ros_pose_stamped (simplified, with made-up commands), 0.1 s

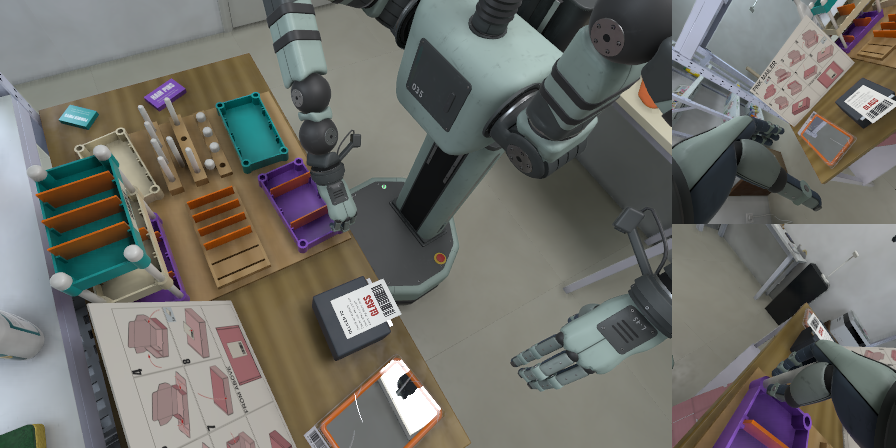R 379 80 861, -1 0 -100, 9 100 0, 5, tips 11 28 105, 18 49 106, 4 44 104, -10 41 102. L 340 447 1118, 0 0 -100, -100 0 0, 81, tips 13 10 103, 18 -89 104, 3 -89 105, -11 -90 102. Base. Camera 631 345 1576, -30 -33 -90, -84 54 8
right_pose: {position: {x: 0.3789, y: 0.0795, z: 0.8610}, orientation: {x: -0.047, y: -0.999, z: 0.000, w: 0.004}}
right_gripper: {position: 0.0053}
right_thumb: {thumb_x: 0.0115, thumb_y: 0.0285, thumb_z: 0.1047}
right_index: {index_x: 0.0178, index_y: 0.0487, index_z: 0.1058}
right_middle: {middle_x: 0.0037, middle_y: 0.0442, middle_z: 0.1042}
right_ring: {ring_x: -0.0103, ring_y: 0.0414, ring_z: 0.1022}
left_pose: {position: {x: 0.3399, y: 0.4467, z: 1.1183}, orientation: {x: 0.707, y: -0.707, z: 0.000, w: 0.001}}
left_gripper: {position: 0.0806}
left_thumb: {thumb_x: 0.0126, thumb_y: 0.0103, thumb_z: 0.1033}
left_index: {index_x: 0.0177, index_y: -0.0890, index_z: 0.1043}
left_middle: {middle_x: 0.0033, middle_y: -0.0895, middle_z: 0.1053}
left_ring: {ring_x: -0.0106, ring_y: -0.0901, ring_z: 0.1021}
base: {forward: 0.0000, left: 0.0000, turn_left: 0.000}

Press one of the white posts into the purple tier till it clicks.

right_pose: {position: {x: 0.3769, y: 0.0777, z: 0.8473}, orientation: {x: -0.047, y: -0.999, z: 0.002, w: 0.005}}
right_gripper: {position: 0.0062}
right_thumb: {thumb_x: 0.0122, thumb_y: 0.0299, thumb_z: 0.1046}
right_index: {index_x: 0.0177, index_y: 0.0501, index_z: 0.1064}
right_middle: {middle_x: 0.0037, middle_y: 0.0454, middle_z: 0.1042}
right_ring: {ring_x: -0.0103, ring_y: 0.0429, ring_z: 0.1022}
left_pose: {position: {x: 0.3405, y: 0.4469, z: 1.1179}, orientation: {x: 0.707, y: -0.707, z: 0.000, w: 0.001}}
base: {forward: 0.0000, left: -0.0002, turn_left: 0.000}
